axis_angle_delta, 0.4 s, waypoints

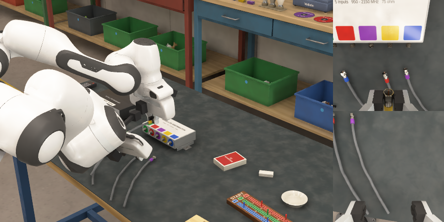R 606 -41 150, 54 14 -83, 40 -91 10, 53. L 790 174 123, 7 1 -100, 20 -98 0, 12. Camera 48 -1336 968, 42 80 -44, 88 -48 -3

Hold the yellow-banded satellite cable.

right position: 0.5 5.5 -4.9; rotation: 0.52 -0.69 -0.50 14.9; gripper: 4.1
left position: 0.6 -0.1 -3.6; rotation: 0.16 -0.98 0.12 3.3; gripper: 0.7
